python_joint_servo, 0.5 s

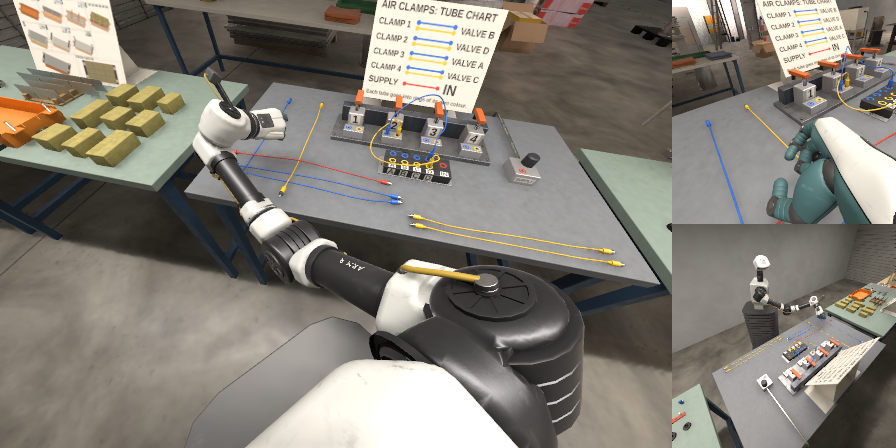R joints 55 -10 60 -60 -80 113, 709 -276 110, 66 -20 -72, -18 -98 11, 13, tips 17 27 106, 17 67 107, 6 43 74, -10 40 66, -21 39 60. Torso joints 266. Base. Camera 102 -48 504, 43 -38 -82, -59 -80 6
arm.servo_j([0.961, -0.173, 1.042, -1.041, -1.404, 1.979])
arm.gripper.move(0.013)
arm.move_thumb(0.017, 0.027, 0.106)
arm.move_index(0.017, 0.067, 0.107)
arm.move_middle(0.006, 0.043, 0.074)
arm.move_ring(-0.010, 0.040, 0.066)
arm.move_little(-0.021, 0.039, 0.060)
torso.move(0.266)
base.move(0.000, 0.000, 0.000)

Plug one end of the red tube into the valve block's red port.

arm.servo_j([0.952, -0.137, 1.083, -0.722, -1.256, 1.566])
base.move(0.000, 0.000, 0.001)
